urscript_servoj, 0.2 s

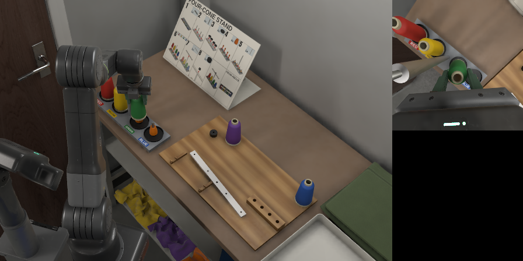R joints -13 32 89 0 47 0, 574 52 136, 19 5 -98, 23 -97 0, 45. Torso joints 418. Base. Camera -595 -490 1469, 63 18 -76, 28 -96 1
servoj([-0.2255, 0.5657, 1.5598, 0.0072, 0.8151, -0.0066])
rq_move(152)
set_torso([0.418])
set_base([0.000, 0.000, 0.0000])

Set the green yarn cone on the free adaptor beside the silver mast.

servoj([-0.2257, 0.5946, 1.5792, 0.0076, 0.7660, -0.0068])
rq_move(163)
